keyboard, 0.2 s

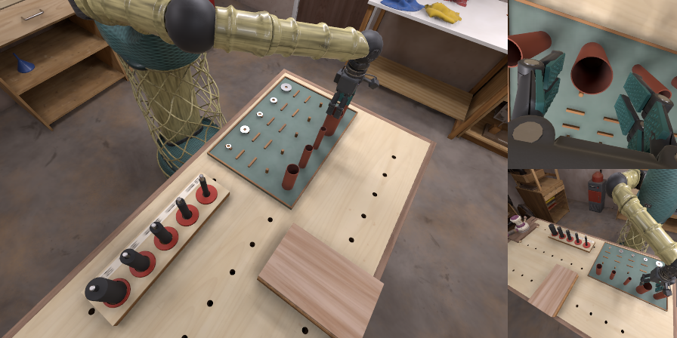R 336 645 658, 0 100 0, -59 0 -81, 73. Base. Camera 1697, 3 86 51, 100 -4 0

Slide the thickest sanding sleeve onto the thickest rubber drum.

> f5
